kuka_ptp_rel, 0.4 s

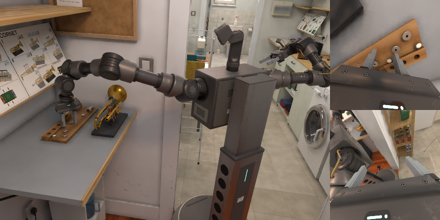R joints 88 124 -42 125 -61 77 -92, 197 -428 301, 32 81 -49, 87 -46 -18, 110. L joints -28 116 -7 61 -67 38 81, 345 781 57, 0 0 -100, -13 99 0, 47. Torso joints 715. Base. Camera -888 944 699, 78 -46 -43, -49 -87 5

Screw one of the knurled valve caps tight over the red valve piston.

R: PTP_REL {A1 0.01, A2 -0.07, A3 0.00, A4 0.01, A5 0.02, A6 -0.05, A7 0.08}
L: PTP_REL {A1 -2.49, A2 1.09, A3 -2.08, A4 -5.54, A5 0.55, A6 4.81, A7 -3.84}
